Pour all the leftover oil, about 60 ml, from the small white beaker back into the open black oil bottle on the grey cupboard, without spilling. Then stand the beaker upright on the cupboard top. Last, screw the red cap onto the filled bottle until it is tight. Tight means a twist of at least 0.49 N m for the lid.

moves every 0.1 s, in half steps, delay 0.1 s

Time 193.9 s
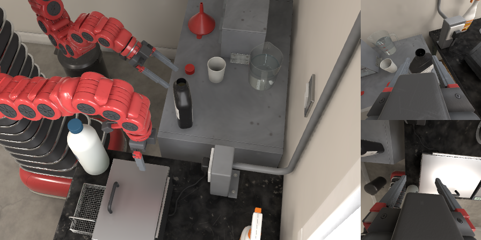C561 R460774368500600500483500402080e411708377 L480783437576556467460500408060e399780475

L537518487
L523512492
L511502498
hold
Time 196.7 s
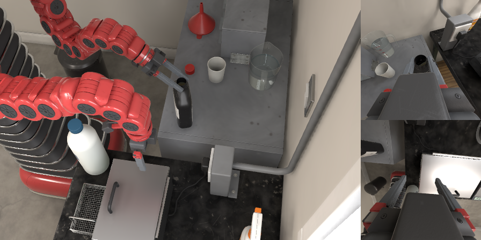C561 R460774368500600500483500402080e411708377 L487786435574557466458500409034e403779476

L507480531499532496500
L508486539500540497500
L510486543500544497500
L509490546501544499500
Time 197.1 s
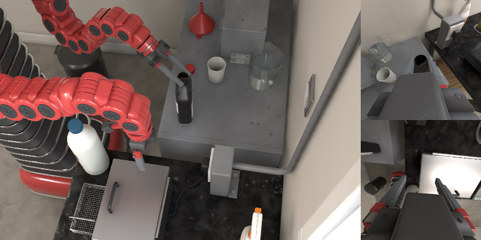C561 R460774368500600500482500402080e411708377 L489784439567556452442499419034e410778485

L509490546500544497500
L509490546500544497500
L508492547500546497500
L507494546500546497500
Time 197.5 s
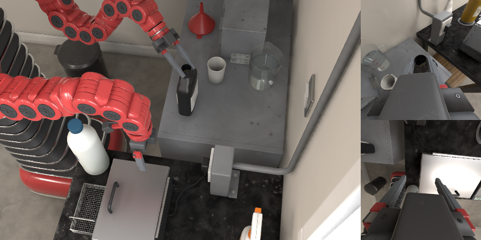C561 R460774368500600500482500402080e411708377 L491783446552556436423499437034e420776497

L507496546500544497500
L504498540500536497500
L501502534501528499500
L499508523501518499500
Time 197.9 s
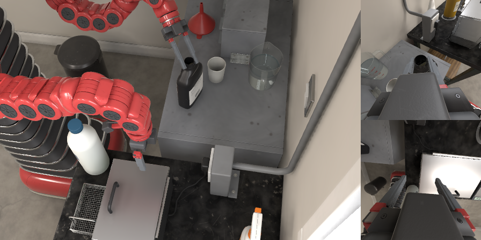C561 R460774368500600500482500402080e411708377 L493783452537556426410499456034e428774507

L498510513
L497506506
L497504503
hold
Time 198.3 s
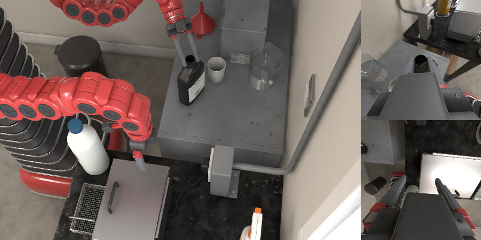C561 R460774368500600500482500402080e411708377 L493786455531556423407500463034e430774511

L497498503
hold
hold
hold
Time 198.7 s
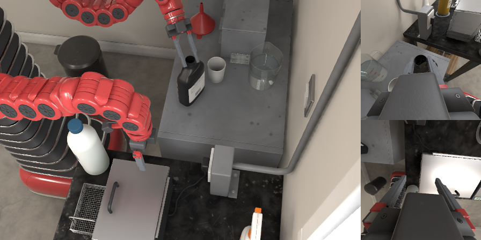C561 R460774368500600500483500402080e411708377 L493786455531556423407500463034e430774511

hold
hold
L497500500500500500516
hold
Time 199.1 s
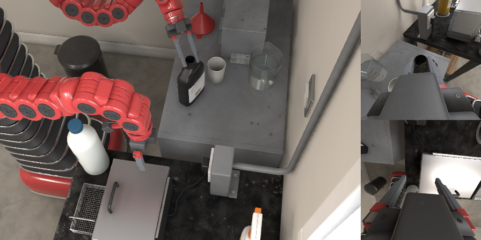C561 R460774368500600500483500402080e411708377 L493786455531556423407500463034e430774511

hold
hold
hold
hold
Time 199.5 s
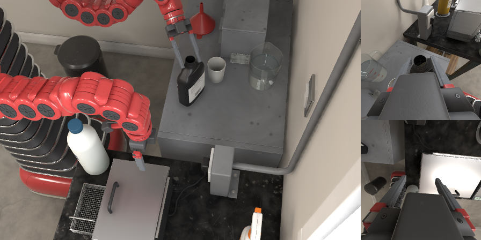C561 R460774368500600500482500402080e411708377 L493786455531556423407500463050e430774511

R503496506500498497500 L495496510499500499504
R512494513502494496500 L491494522
R527494527505488490500 L484496539499496501505
R546492542505480485500 L478498556500492506500
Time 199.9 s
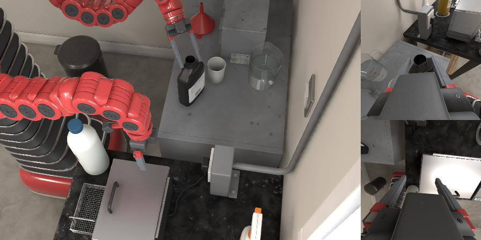C561 R461773369501600501484501401080e412709378 L492786456531556423407500463059e429775513

R560492556508474479497 L476504560498484510500e478514529
R567492566510470475500 L479510552499476514500e473520527
R566496572511468474496 L484518542498468518500e472524523
R563500575511466471500 L487520531496464520500e471524516
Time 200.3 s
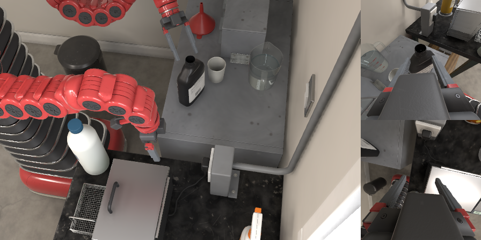C561 R470773376510599505497506400077e414710380 L489787465535557425411496455059e425777516

R558506575511466471500 L489524526496462522500e471522513
R551512579511466471500 L490526525496462522500e473520512
R539516578511468474497 L492522524498464521500e478514512
R531516569510470475500e498554524 L492520521498466518500e483512511
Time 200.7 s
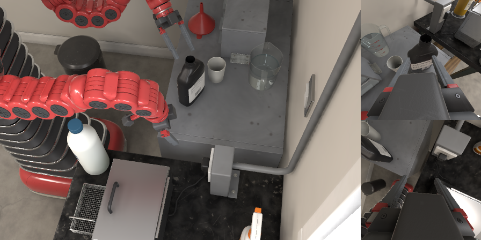C561 R481774390525595517521511403073e415718384 L487792470544561434426483435059e419781519

R523516566507474478500e505576538 L494518520498470518500e484508509
R519520562508476479500e513596559 L494518517498472515500e488508508
R514522563508476479500e517600574 L495516518498472515500e488506508
R510530564509476481500e515592578 L495518518498472515500e490504509
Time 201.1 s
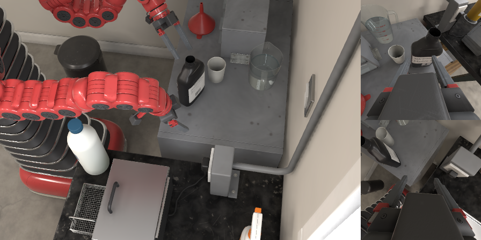C561 R485777400533591525536512407073e415727389 L487795473548565441439476424059e417783520

R506538571508474479500e512586587 L494520520496468517500e490502509
R501544581509472478500e509584592 L492522521496466520500e491502511
R495554589510468475500e506590598 L491526522498462521500e494500511
R488558593510468475500e499592593 L492526524498460521500e498496510
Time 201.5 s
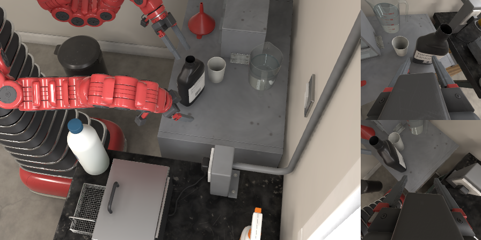C561 R487784413541584537553511416073e417746408 L486799476552569450459469414059e414783523

R482566596508466473500 L493526522496460522500e501494510
R475568597508466473500 L493526522496460522500e504492507
R472570591510468475500e472582561 L493526522496460522500e508490506
R469566588509470478500 L494526520498460521500e510488505
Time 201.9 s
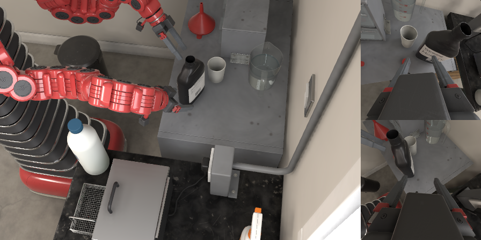C561 R485794427544576548568506427073e415757419 L485803480553575460482464409059e414783524

R472554570508476482500 L496526520498460521500e514486503
R478540553506482486500 L496528517498460521500e517486501
R485524531503490492500 L498528518496460522500e521484499
L496528517496460522500e521484497
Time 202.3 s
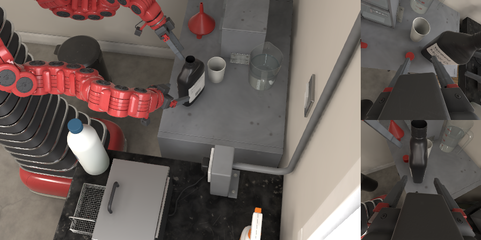C561 R481804440545568558579501438073e411769427 L485808483551581471508462408059e415781525

L498528515496460522500e524482494
L499530514499460523500e526482490
L504532510499460523500e529482487
L507534510498460521500e532482484
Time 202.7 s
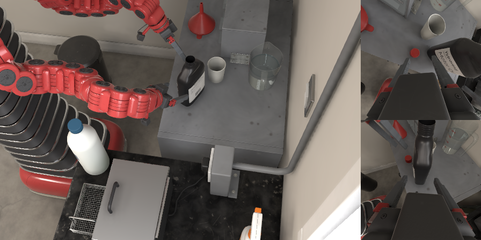C561 R480806442545567559580500440073e410770428 L485814486546587481535463414059e419778524

R499496501 L513538505496462522500e533482480
L520538501496464520500e536480475
L521534497498470515500
L520526495500478511500
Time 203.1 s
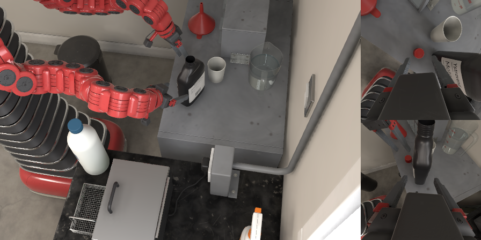C561 R480806442545567559580500440073e410770428 L487821487537592489558468425059e424775521

R497498500 L513516496500488506500
L506508497500494503500
hold
L499498501
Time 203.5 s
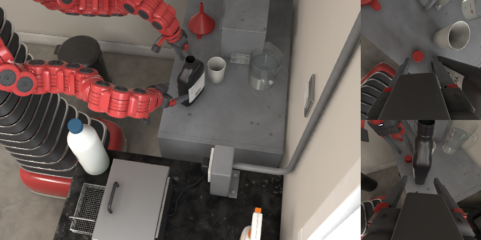C561 R480806442545567559580500440073e410770428 L490825486533594492567471431059e427774517

hold
hold
hold
hold
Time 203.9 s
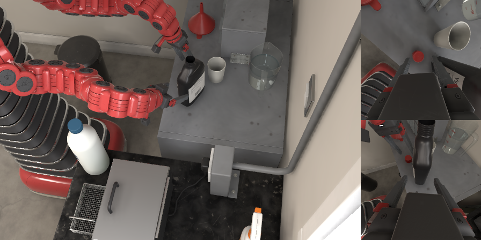C561 R480806442545567559580500440073e410770428 L490825486533594492567471432059e427774517

hold
R496496501 L499496499
hold
hold
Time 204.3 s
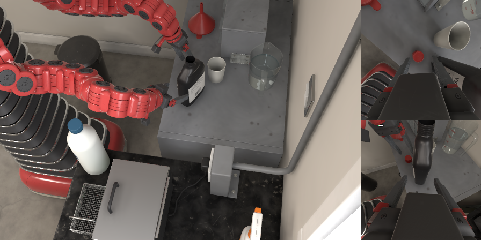C561 R480806442545567559580500440073e410770428 L490825486533594492567471432059e427774517

L497498500
hold
hold
R504498510 L499502501501500504500
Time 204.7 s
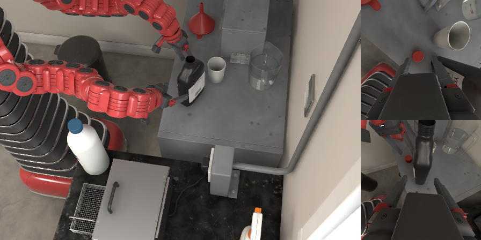C561 R480806442545567559580500440073e410770428 L490825486533594492567471432059e427774517

R512502519 L499508501502500511500
R523508536 L500518500506500521500
R535514550 L503524500509500530500
R541516560 L500532500510500537500
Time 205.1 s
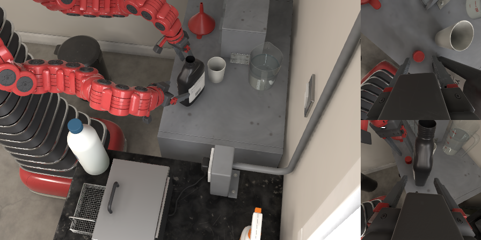C561 R482807445544567559580500440073e411770430 L490827486525597494569477431059e432772512

R541514563 L500534500510500537500
R537510555 L496536498509500533500
R531508548e515508505 L493534498506500524500e531470442
R521504535 L493526498e526478454
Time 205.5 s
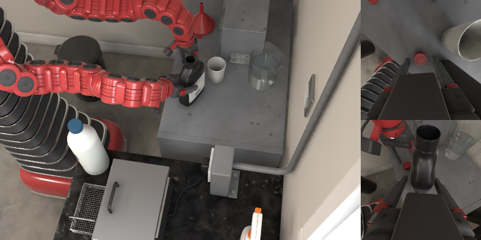C561 R489809454544567560580500440073e413770432 L491833486506600498572494430059e439766502

R513502526 L494518500503500506500e514490474
Le508492482
L499502501
hold
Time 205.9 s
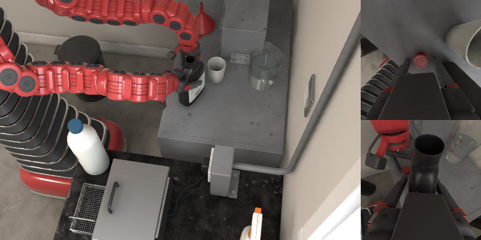C561 R492810459544567560580500440073e414771433 L490836486500600500572500430059e442763497

R499498501500500500494 L499500501500500500494
hold
L497498500
L496498501500500500494
